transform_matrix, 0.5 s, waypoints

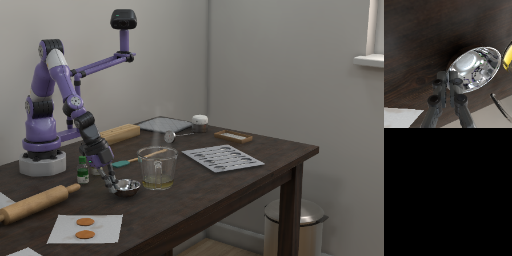R 353 -51 33, 28 23 -93, 20 94 29, 2. Camera 1526 -1293 673, -57 78 -26, 81 59 1
matrix: -0.941 0.198 0.275 0.353 0.264 0.938 0.227 -0.051 -0.213 0.286 -0.934 0.033; gripper: 0.002

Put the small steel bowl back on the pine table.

matrix: -0.942 0.199 0.272 0.353 0.263 0.939 0.224 -0.051 -0.211 0.282 -0.936 0.033; gripper: 0.033
